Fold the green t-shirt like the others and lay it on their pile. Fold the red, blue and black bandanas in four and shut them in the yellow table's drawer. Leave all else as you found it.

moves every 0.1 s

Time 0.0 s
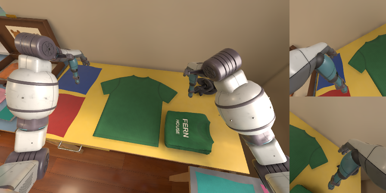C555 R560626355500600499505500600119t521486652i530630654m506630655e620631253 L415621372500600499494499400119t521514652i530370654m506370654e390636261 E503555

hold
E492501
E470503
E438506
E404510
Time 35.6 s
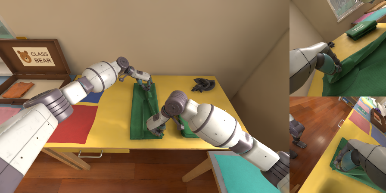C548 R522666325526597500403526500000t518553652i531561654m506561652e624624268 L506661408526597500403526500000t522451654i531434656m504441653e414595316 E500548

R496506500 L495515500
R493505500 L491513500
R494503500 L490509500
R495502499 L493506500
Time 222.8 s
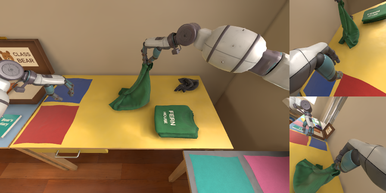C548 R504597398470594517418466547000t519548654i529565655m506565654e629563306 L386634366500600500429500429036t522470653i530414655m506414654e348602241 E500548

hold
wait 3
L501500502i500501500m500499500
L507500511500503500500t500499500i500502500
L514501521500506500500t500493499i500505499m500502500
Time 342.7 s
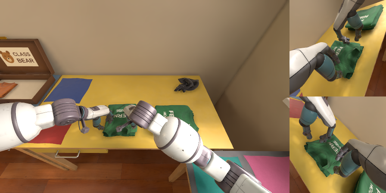C548 R484657334501600497459503591024t522537652i529580654m506583654e590645266 L446657334498600498442497418031t521467653i530417654m506416654e339570253 E500548

R498502498t499494501i500504501m500502500 L503502497501503499500i500498500
R498503498501500501500 L502503497500503499500
R498503498501500501500 L502504497500503499500
R499504498m500500501 L502504498501504500500
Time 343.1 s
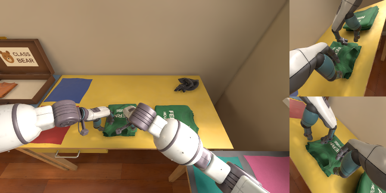C548 R483658333501600498458502591032t521532653i529584655m506585654e590646264 L447658333499600498439498421034t521469653i530415654m506415655e339570252 E500548

R499504498501499500500 L502504497501504500500e500497502
R498505498 L502504497500503499500
R498505497 L503504498500503499500
R498505498 L502505498500503499500
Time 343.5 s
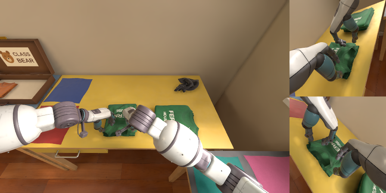C548 R482659333501600499458501591032t521531653i529584655m506585655e590646263 L448660332500600499435499424034t521469653i530415654m506415655e339569253 E500548

R499504498501500501500 L502504498501502500500
hold
hold
hold
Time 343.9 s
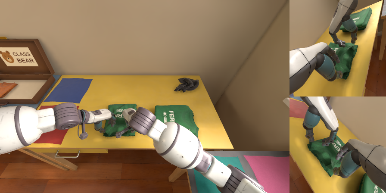C548 R482660332500600500458500591032t521531653i529584655m506585655e591647262 L448661331500600500434500425034t521469653i530415654m506415655e339570253 E500548

hold
R500505500 L500506500
R500511500 L500511500
R499514500 L501514499
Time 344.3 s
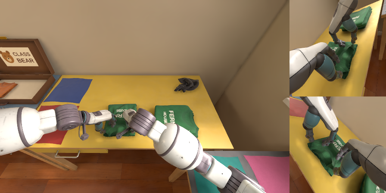C548 R482663332500600500458500591032t521531653i529584655m506585655e591647261 L449664331500600500434500425034t521469653i530415654m506415655e339571253 E500548

R499513501 L501513500
R499513501 L501514500
R500514500 L500514500
R500511500 L500510500
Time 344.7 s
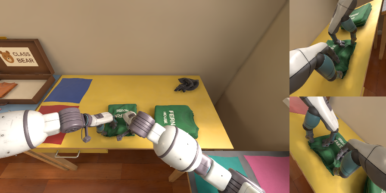C548 R482668332500600500458500591032t521531653i529584655m506584655e591648259 L449669331500600500434500425033t521469653i530415654m506415655e340574254 E500548

R500507500 L500506500
L500505500
Ri501501500m500501500 Lm500499500
Rm500502500
Li501499501
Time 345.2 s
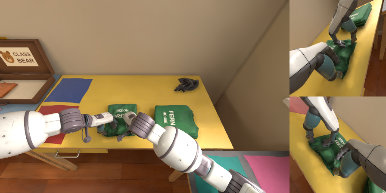C548 R481669333499600501458499591032t521531653i530584654m506584654e591648259 L449669332500600501434501425033t521469653i530416654m506416654e340574254 E500548

R500504500i500502500 Lt500499499
Rt500503500i500498500m500498501e501498504 Lt500495500i500501501m500502501
R499504501t500504500i500497500m500497501 L500505500t500495500i500504500m500504501
R499504502m500497501 L501505501i500505500
R498504501t500504500i500496500m500496500 L502505501t500495500i500505500m500505500
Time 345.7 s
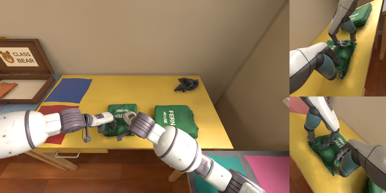C548 R481669333499600501458499591026t521535653i530581654m506581654e591648259 L450669332500600501434501425025t522465653i530420655m506420654e340574254 E500548

R498504501m500496500 Lt500495500i500505500m500505500
R498504501t500504500i500497500m500496500 L501505500t500495500i500505500m500505500
Rt500504500i500497500m500496500 L501505500t500495500i500505500m500505500
R498504501t500504500i500497500m500496500 L501505500t500494500i500505500m500505500
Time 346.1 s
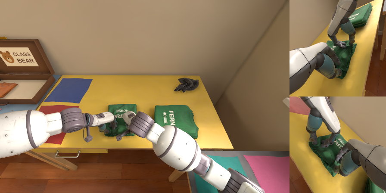C548 R481669334499600501458499591018t521538653i530578654m506577654e591648260 L450669332500600501434501425014t522460654i530425655m506426654e341575255 E500548

Rt500504500i500497501m500496501 L501505500t500494499i500506500m500505500
R498504501t500505500i500497501m500496501 L501505500t500493499i500506500m500505500
Rt500505500i500496501m500496501 L502505501t500493499i500506499m500505500
R498504500t500505500i500494500m500495500 Li500507500m500505500
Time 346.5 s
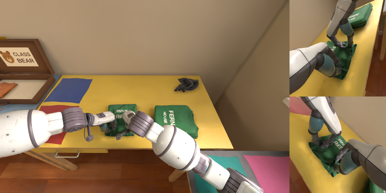C548 R480669334499600501458499591010t521542654i529573655m505572655e590648260 L451669333500600501434501425003t522455654i529431655m506431654e341576256 E500548

Rt500506500i500493500m500494500 L501505500t500495500i500501500m500505500
R499505500t500506499i500493499m500494499 Lt500499500m500505500
Rt500507499i500492499m500494499 Lm500506499
Rt500507499i500496499m500494500 Lt500497499i501502499m500501499
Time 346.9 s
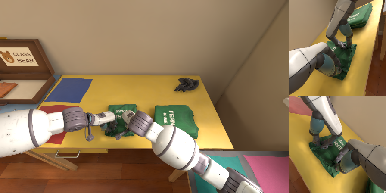C548 R480669335499600501458499591001t521545654i529568656m505566654e590648260 L452669333500600501434500425000t521454654i529432655m505436655e342576256 E500548

Rt500502499i500498499 Lt501485495i500510497m501504498
Rt500504499i500495499m501499500 Lt503473490i500517494m501507496
Rt501517495i500487496m501496497 Lt504466485i499521491m501510495
Rt503529489i499479492m501492495 Li499518491
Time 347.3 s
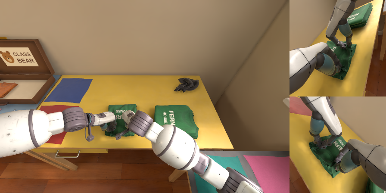C548 R480669335499600501458499591000t522545654i530566656m506565655e590648261 L452669333500600501434500425000t521449652i530438654m506436654e342576256 E500548

Rt504538484i499475489m501489494 Lm501510495
Ri500475488 Li500519491
R501505500499500499500 Li501519491m501510495
R501504500m501488494
R501500500i500474488 L498499501
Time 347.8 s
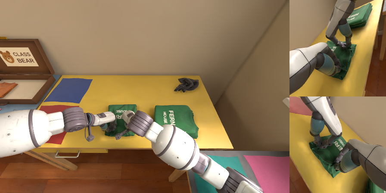C548 R480669334500600501458499591000t521547654i528566655m506565654e589648261 L452669333500600500434500425000t521449652i530438654m506436654e342576256 E500548

R501495500m500488494 L498495501
R501491501 L499491501
R500489501t504536484 L499489501
R501488501 L499487501
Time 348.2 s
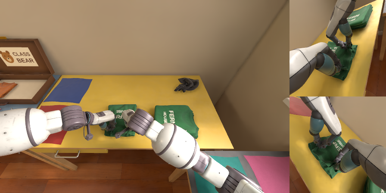C548 R480665334500600500458500591000t522548654i531565655m505564654e589648262 L451666333500600500434500425000t521448652i531438654m506436654e341574255 E500548

R501489500 L499488501
R500491501 L500491501
R500494500e501497505 L500495500
R500497500 L500498500
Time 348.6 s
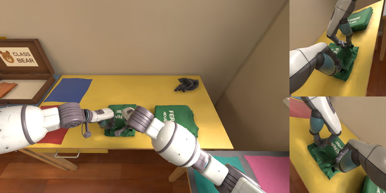C548 R480662334500600500458500591000t522548654i531565655m505562653e589647264 L451662333500600500434500425000t521448652i531438654m506436654e341573255 E500548

hold
hold
hold
R500505499501500500500 L500505499500501499500
R500509498501500501500 L500509499501501499500
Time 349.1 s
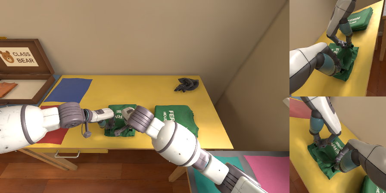C548 R480662334500600501458500591000t522548654i531565655m505562653e589647264 L451662333500600500433500425000t521448652i531438654m506436654e341573255 E500548

R500512497502500501500 L499512498501500499500
R500511498 L500511498502500499500
R500509498 L500509498
R500506499501500501500 L500506499501500499500
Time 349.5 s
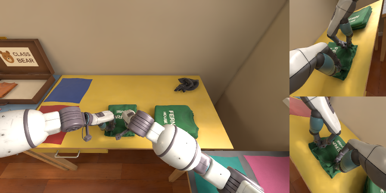C548 R480666334499600502458498591000t522548654i531565655m505562653e590648260 L451667332501600502433502426000t521448652i531438654m506436654e341575254 E500548

R500504499
hold
hold
hold
R500500499501500500500t504535484i497476489 L499500500500500499500i498518491
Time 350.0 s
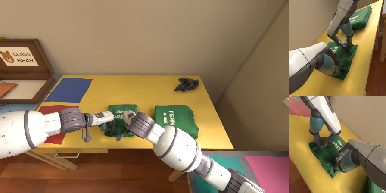C548 R480667333498600503458497590000t522548654i531565655m505562653e591648259 L451667332502600502433503426000t521448652i531438654m506436654e341575254 E500548

Rt502523490i498486493m501499498 L499500499501500499500t503482492i499508495m501502497
R501499499501500500500t500500497i498509500m501514500 L498500498t501505499i500487502m500488500
R501499499501500501500t500483499i498512498m500521501 L498499498501500499500t500522501i501475502m500484500
R501499499t500479500i499520499m500520501 L498499499501500499500t500526502i500482501m500483501
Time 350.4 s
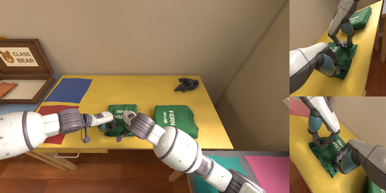C548 R480667333498600505458495590007t522546652i530572654m506575653e592648259 L450667332503600504433505426008t522454652i530425655m506426653e340574252 E500548

R501500498502500501500t500481502i500517500m500514501 L499500499501500499500t500518501i500489499m500487501
R501499499t500493501i500509501m500505501 L499500499501500499500t500506500i500497499
R501500498 L498499499501500499500
R501499499501500500500t500501500i500499500 L498499498501500499500
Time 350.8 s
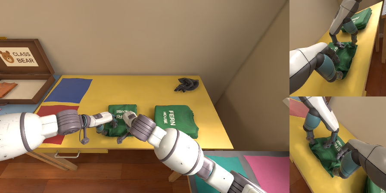C548 R481666333497600506458493590039t521528653i530588655m506587655e593648257 L450667332505600505433507426037t521471653i530414654m506413654e339574251 E500548

R501500499501500501500 L499500498501500499500
R501499499502500501500 L499500499501500499500
R501499499 L498499499501500499500
R501499498 L498499499501500499500
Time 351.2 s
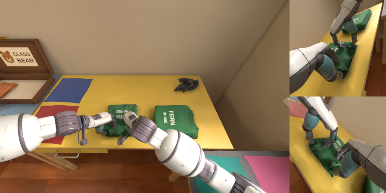C548 R481666332496600508458491590037t521529653i530587655m506587655e594648256 L449666331506600506433509426037t521471653i530414654m506413654e339573249 E500548

R501500498501500500500 L498499499501500499500
R501500499
hold
hold
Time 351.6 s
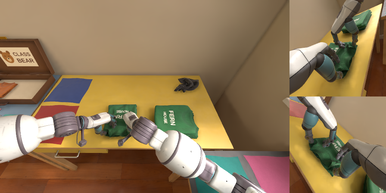C548 R481666332496599509458490590037t521529653i530587655m506587655e594648255 L449666331507600507434510426037t521471653i530414654m506413654e338573248 E500548

hold
R500503500 L500504500501500500500
R500507500501500501500 L500507500
R500509500 L500509500501500499500
R500509500 L501508501e501502502
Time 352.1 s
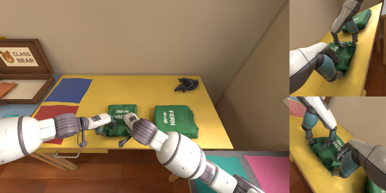C548 R481668332495599510458489590037t521529653i530587655m506587655e595649254 L449668331507599508434511426037t521471653i530414654m506413654e339574248 E500548

R500506501501500500500 L500507500
R500505500 L500505500
R500504500
hold
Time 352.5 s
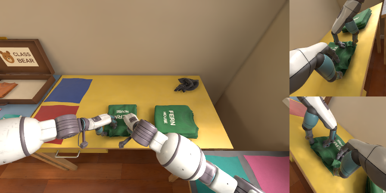C548 R481669332495599511458488590037t521530653i530587655m506587655e595649253 L449669331507599509434512426037t521471653i530414654m506413654e339574249 E500548

Lt500500501
Rm500500499 Li499499501
Ri501500500
hold
Li500499500
Rm500501500 Lt501499500i500502500
Rt500503500i500496500m500497501 L500505501t500495500i501506500m500503501
R499504502t500504500 L501505501t500494500i501506500m500505500
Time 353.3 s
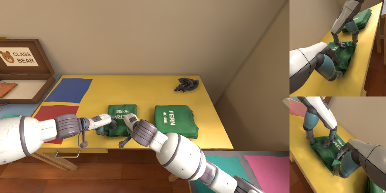C548 R481669332495599511458488590034t521531653i530585655m506586654e595649254 L449669331507599509434511426032t521468654i530416655m506415655e339574249 E500548

Rt500504500i499495500m500496500 L501505502i500507500m500505500
R499503503t500504500i500495500m500494500 L501505501t500495500i500508500m500506500
R499503502t500504500i500495500 L501505501t501495500i500508499m500505500
R498503502i500495500m500495500 L501505501t501495500i500509499m500506500
